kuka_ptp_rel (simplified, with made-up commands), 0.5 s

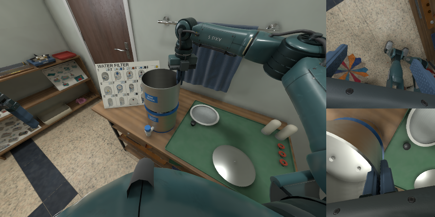R joints 102 27 -94 71 -80 94 44, 560 -154 282, 1 1 -100, 0 -100 -1, 3. L joints 108 84 -89 116 -80 106 -137, 351 398 304, 1 0 -100, 18 -98 0, 110. Torso joints 432. Base. Head -8 45. Camera 111 -11 563, 70 -10 -70, -14 -99 0

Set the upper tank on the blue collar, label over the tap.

R: PTP_REL {A1 -1.11, A2 0.24, A3 -0.37, A4 0.58, A5 -0.66, A6 -1.21, A7 0.21}
R: GRIP(0.3)
